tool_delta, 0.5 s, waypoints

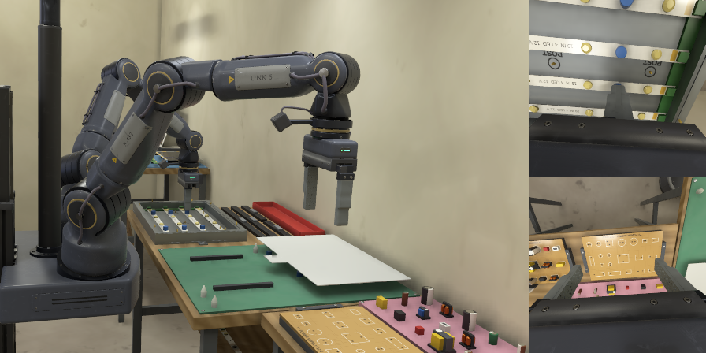R 111 208 1007, 0 100 0, -35 0 94, 110. L -235 432 2019, 0 100 0, -34 0 94, 0. Base. Camera 465, 1 15 99, 100 -6 0

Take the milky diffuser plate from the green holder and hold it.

R481578530500500500467 L500500454500500500501 B500500500
